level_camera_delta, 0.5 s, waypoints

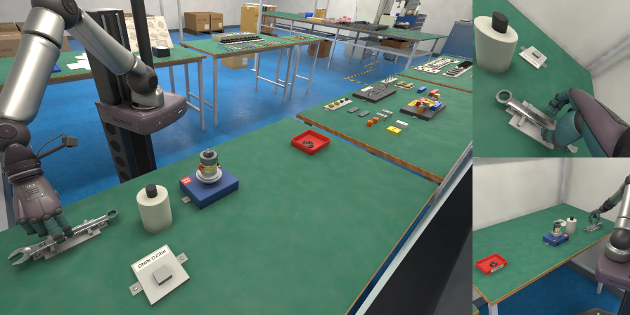R -394 490 373, 0 100 1, 64 1 -77, 32, tips 15 23 124, 24 70 125, 6 70 126, -10 40 66, -21 39 60. Base. Camera 542, 2 58 82, 100 -4 0

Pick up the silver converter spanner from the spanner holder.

R501524501500500500501t499500500i500500500m500500500l500500500 B500500500
